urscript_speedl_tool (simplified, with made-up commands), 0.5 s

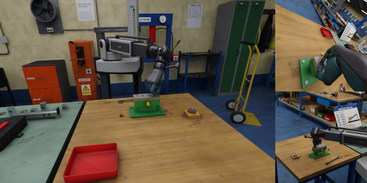R 88 300 728, -1 100 1, -59 0 -81, 0, tips 18 33 104, 18 61 104, 6 33 79, -8 29 72, -16 31 62. Base. Camera 394, -1 36 93, 100 2 0

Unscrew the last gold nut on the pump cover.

speedl(in_tool([0.003, 0.003, 0.002, 0.01, -0.01, -2.06]), a=5)
rq_move(254)
set_thumb([0.000, 0.000, 0.000])
set_index([0.000, 0.000, 0.000])
set_middle([0.002, -0.002, -0.010])
set_ring([0.000, -0.003, -0.009])
set_little([-0.001, -0.002, -0.005])
set_base([0.000, 0.000, 0.000])
